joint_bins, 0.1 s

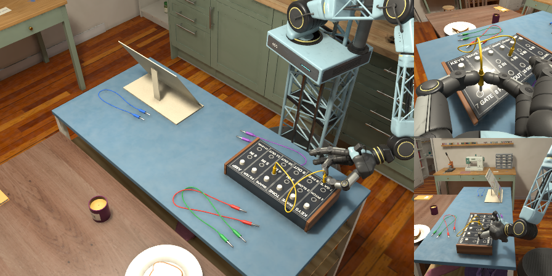R joints -89 57 -16 96 122 -65 56, 442 572 137, 84 -37 -41, -40 -92 1, 5, tips 0 -18 158, 30 94 176, 0 10 160, -30 94 176. Torso joints 592. Base. Camera 1332 1197 1325, -38 -60 -70, -84 54 0

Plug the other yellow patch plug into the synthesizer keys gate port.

128 129 128 127 128 127 128 0 128 128 128 128 128 128 128 128 128 128 128 128 128 128 128 128
